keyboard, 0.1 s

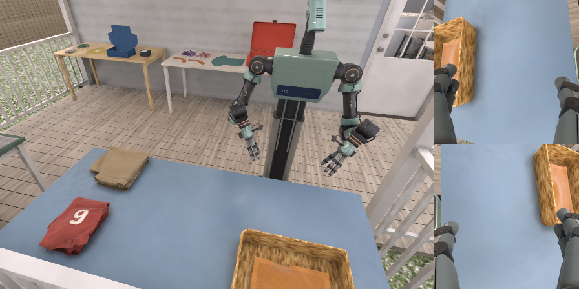R 204 719 897, 41 77 -49, -25 -42 -87, 126, tips 0 -75 145, 12 74 146, -12 74 146. L 513 718 807, -61 77 -19, 26 42 87, 126, tips 0 76 145, 12 -74 146, -12 -74 146. Base. Camera 1761, 1 59 81, 100 -1 0

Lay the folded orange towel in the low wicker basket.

esc
